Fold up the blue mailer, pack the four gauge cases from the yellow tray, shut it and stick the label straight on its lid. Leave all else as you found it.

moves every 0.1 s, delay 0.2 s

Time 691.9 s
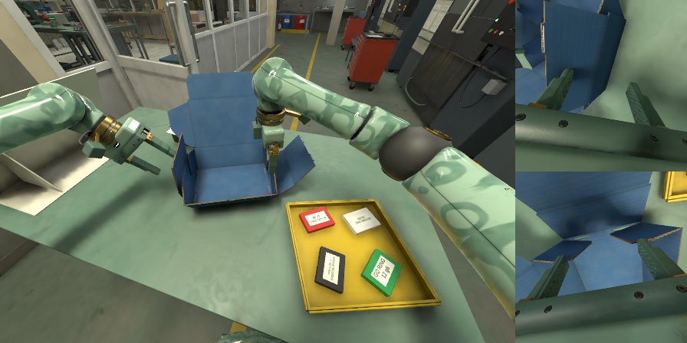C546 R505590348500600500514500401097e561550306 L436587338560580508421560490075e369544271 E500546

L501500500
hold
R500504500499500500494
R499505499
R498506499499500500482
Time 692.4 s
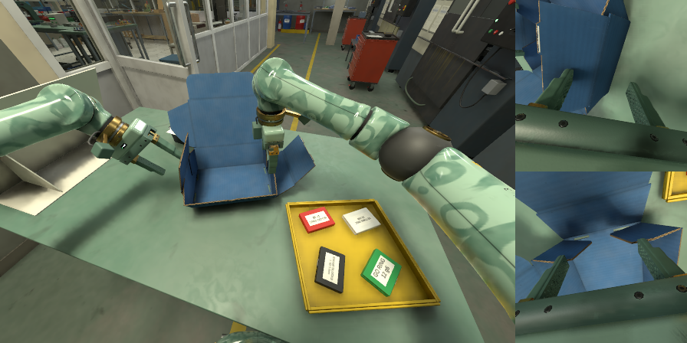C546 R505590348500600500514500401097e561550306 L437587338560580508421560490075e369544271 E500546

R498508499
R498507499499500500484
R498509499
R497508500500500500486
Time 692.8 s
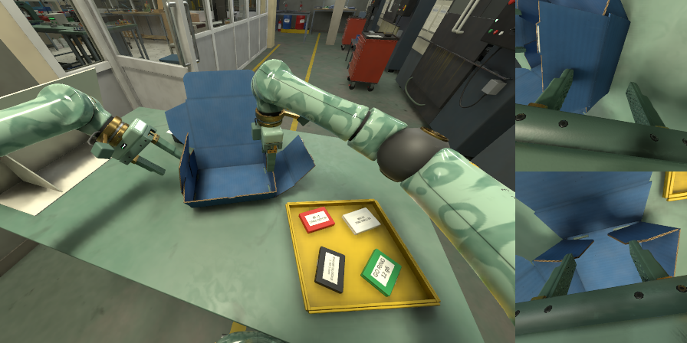C546 R504591348500600499514499401062e560551306 L437587338560580508421560490075e369544271 E500546

R498510500499500500500
R498509500499500500488
R499511500
R500510499499500500490
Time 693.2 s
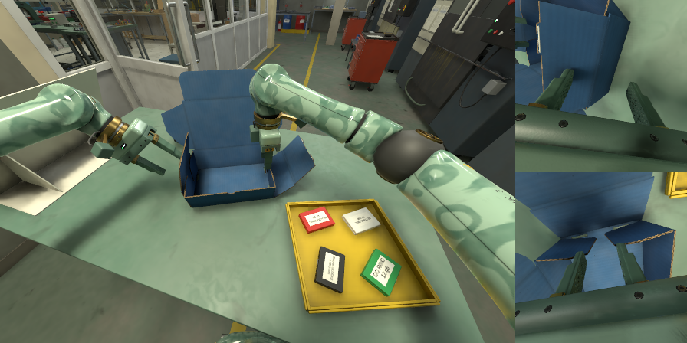C546 R503593348500600499514499401032e559552306 L437587338560580508421560490075e369544271 E500546

R500511499
R500510500499500500496
hold
hold
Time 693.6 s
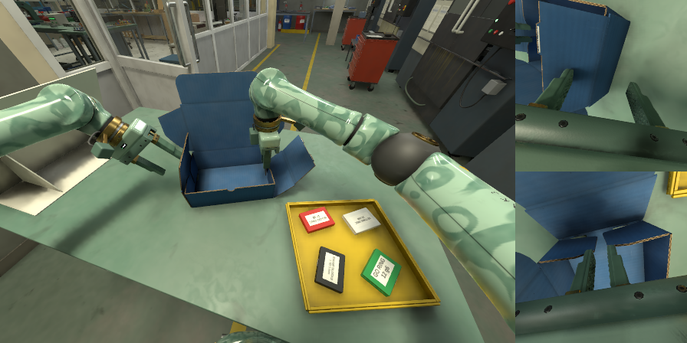C546 R503595348500600498514498401013e559553305 L437587338560580508421560490075e369544271 E500546

hold
L517507503501500495500
L532514505501500491491
L529517504501500492500
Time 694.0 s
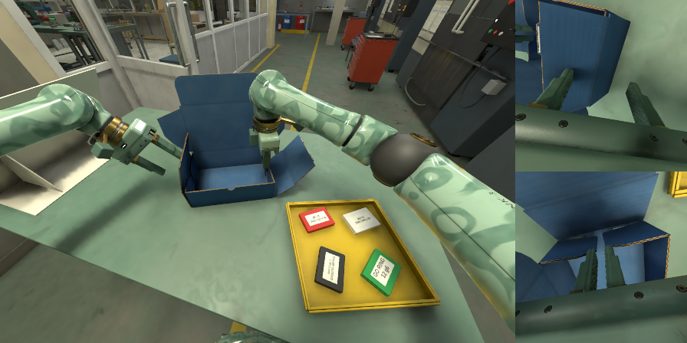C546 R503595348500600498514498401012e559553306 L437588339561579508422561490075e369544271 E500546

L520516503
L512514503502497503500
L508514503504495509500
L504511502505496511497
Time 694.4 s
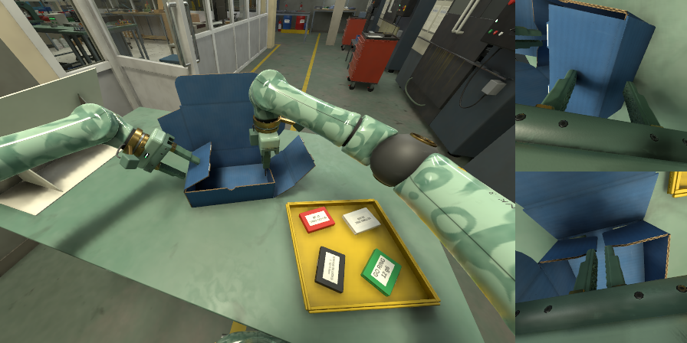C546 R503595348500600498514498401013e559553306 L449595340566574511426567490066e372549275 E500546

L502509502504497512495
L501508502503496512500
L501507502503496512495
L501507502503497511500
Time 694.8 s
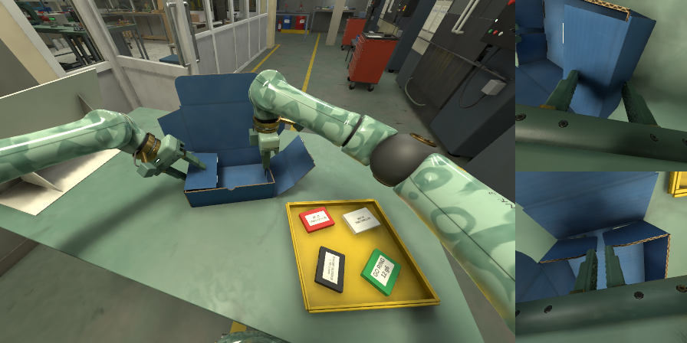C546 R503595348500600498514498401012e559553306 L450599341552583520417554489061e374547277 E500546

L500508502504498511495
L499508502505497510500
L499508502505497510490
L498508502504498511493
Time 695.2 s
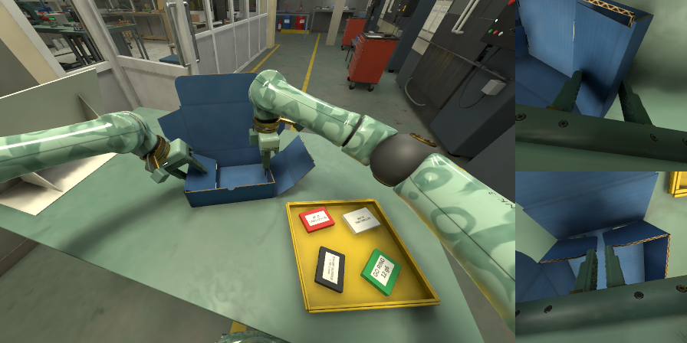C546 R503595348500600498514498401012e559553306 L450602342537589528410541488052e376545280 E500546

L499507502504498511494
L498508502505498511494e508494509
L497507501505498511492
L497506501505498512500
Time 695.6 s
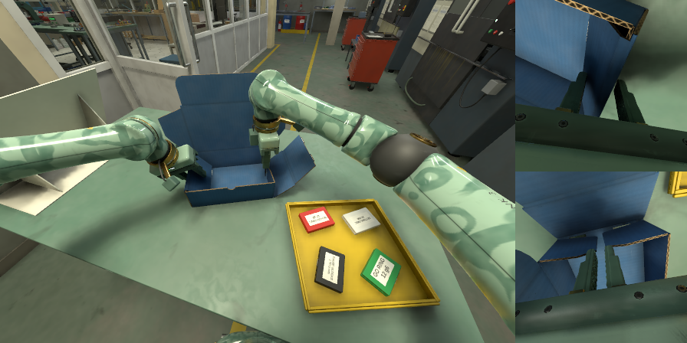C546 R503595348500600498514498401013e559553306 L449604342523591534405529488038e378544282 E500546

L496504501505499512485
L496504501505499511500
L496504501504499510490
L493504501502500510500
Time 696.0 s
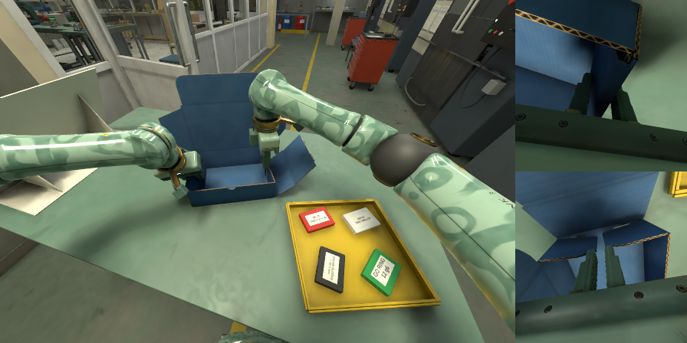C546 R503595348500600498514498401013e558553306 L447605342505590544401511487026e382541287 E500546

L491503500499500509490
L491503500498500506490
L493504500499500503490
hold
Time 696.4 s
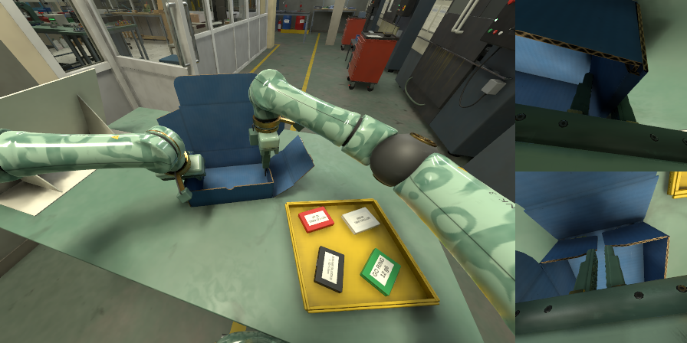C546 R502595348500600498514498401012e558553306 L446605342496589545401502487023e384540288 E500546

hold
hold
L496502500
L496500500499501501500
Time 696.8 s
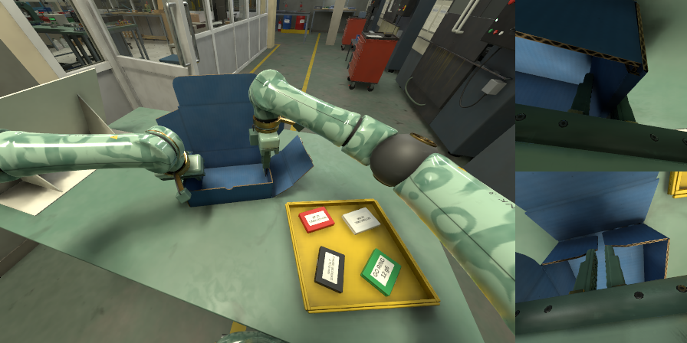C546 R503595348500600498514498401013e558553306 L446605342496589546401502488023e384540288 E500546

L496499501500501495500
L497499501501501490490
L499500500500500498490
L500500500498500511491
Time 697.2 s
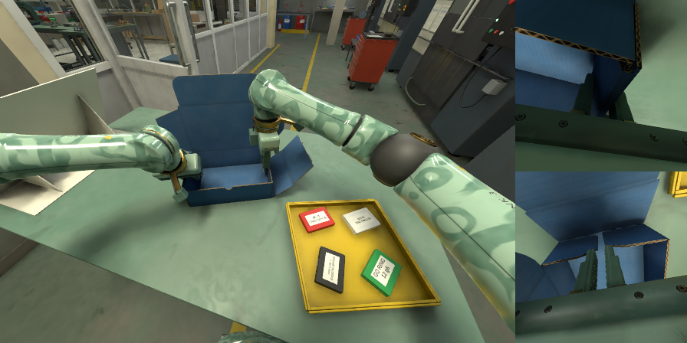C546 R503595348500600498514498401013e559553305 L445605342502589546401508488019e382541286 E500546

L501501500497500518492
L501501500497500518492
L501502500498500512491
L501503500499500505490
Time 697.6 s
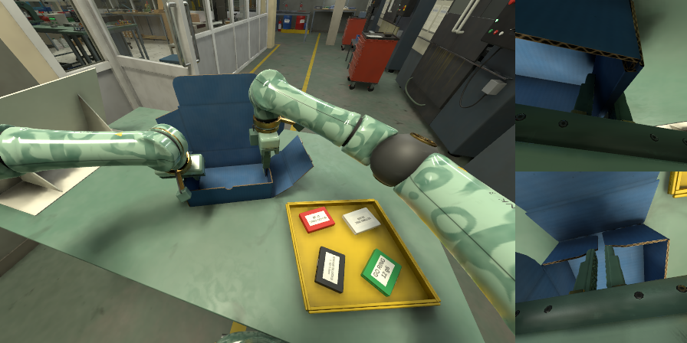C546 R503595348501600498514498401013e559553306 L445604342487589544401491488020e388538291 E500546

L501503500500500496490
L501503501501500489490
L500502501501500485492
L499501500501500486494
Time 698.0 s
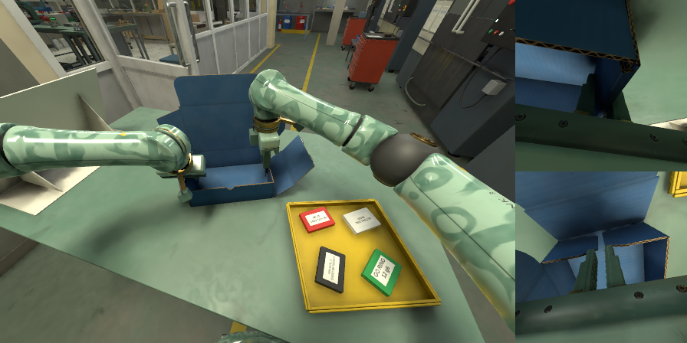C546 R503595348500600498514498401013e559553306 L445605342494589545401499489013e385540289 E500546

L500501500500500497494
L500501500498500510493
L501501500497500516494
L502501500497501515495
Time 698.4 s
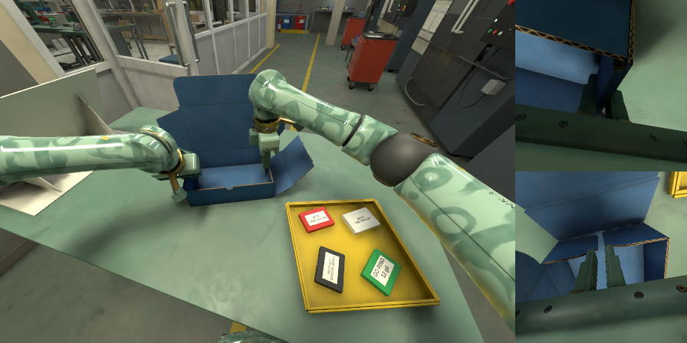C546 R503595348501600498514498401013e559553306 L445605342495589545401501488010e384541288 E500546

L501501500499500503495
L501502500501500491494
L499502500501500492495
L499500500500500499495
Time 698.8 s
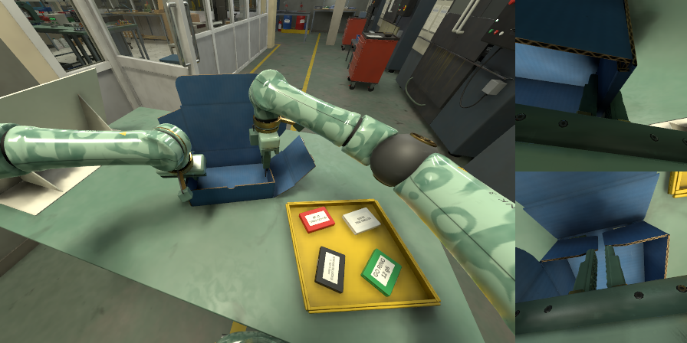C546 R503595348500600498514498401013e559553305 L445604342491589545401496488010e387539290 E500546

L500500500499500500495
L500500500499500500495
hold
hold
hold
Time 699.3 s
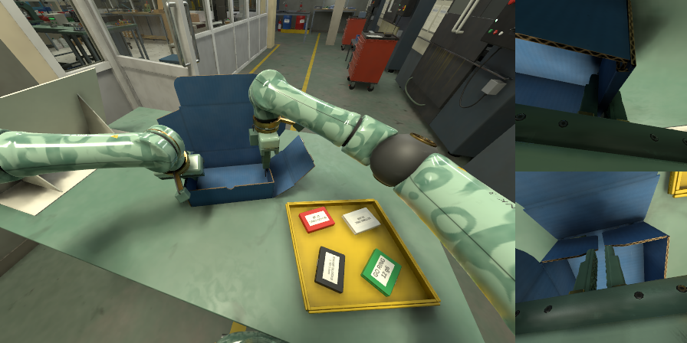C546 R503595348500600498514498401013e559553305 L445605342494589545401499488009e384541288 E500546

hold
L499507502499500499507
L499513504e501504501
L498514504
L499512503500500500507
L499510502
